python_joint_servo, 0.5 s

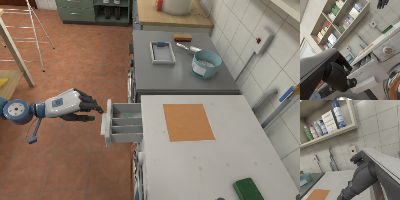R joints -2 22 19 140 18 -67 69, 653 -399 1092, 74 41 -53, 60 -77 24, 136, tips 21 -15 175, 30 148 177, 6 149 178, -18 150 173, -40 147 146. L joints 22 63 -61 117 -58 -24 108, 664 211 843, 64 -30 -71, -59 41 -70, 19, tips 22 -38 177, 22 -95 178, 9 -62 106, -14 -57 94, -31 -55 85. Torso joints 398. Camera 403 -239 1511, 56 37 -75, 64 -77 10
right.servo_j([-0.037, 0.378, 0.331, 2.442, 0.308, -1.177, 1.203])
right.gripper.move(0.136)
right.move_thumb(0.021, -0.015, 0.175)
right.move_index(0.030, 0.148, 0.177)
right.move_middle(0.006, 0.149, 0.178)
right.move_ring(-0.018, 0.150, 0.173)
right.move_little(-0.040, 0.147, 0.146)
left.servo_j([0.382, 1.106, -1.063, 2.049, -1.010, -0.423, 1.880])
left.gripper.move(0.019)
left.move_thumb(0.022, -0.038, 0.177)
left.move_index(0.022, -0.095, 0.178)
left.move_middle(0.009, -0.062, 0.106)
left.move_ring(-0.014, -0.057, 0.094)
left.move_little(-0.031, -0.055, 0.085)
torso.move(0.398)

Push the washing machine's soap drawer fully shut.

right.servo_j([-0.037, 0.377, 0.330, 2.442, 0.305, -1.177, 1.203])
left.servo_j([0.229, 1.001, -1.016, 1.887, -1.603, -0.556, 2.385])
left.gripper.move(0.018)
left.move_index(0.022, -0.094, 0.178)
left.move_middle(0.009, -0.062, 0.105)
left.move_ring(-0.014, -0.057, 0.093)
left.move_little(-0.030, -0.055, 0.084)
